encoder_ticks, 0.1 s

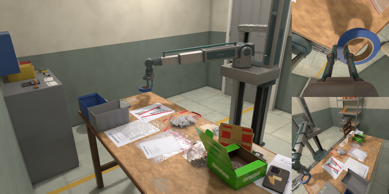R joints 35 84 172 123 1 -84 110, 673 -423 70, 2 1 -100, 58 -81 0, 17. Torso joints 641. Base. Camera 1582 1102 713, -46 -81 -38, -86 51 -5
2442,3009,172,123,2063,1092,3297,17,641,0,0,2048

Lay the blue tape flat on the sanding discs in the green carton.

2454,3072,175,126,2109,1044,3285,0,641,0,0,2048
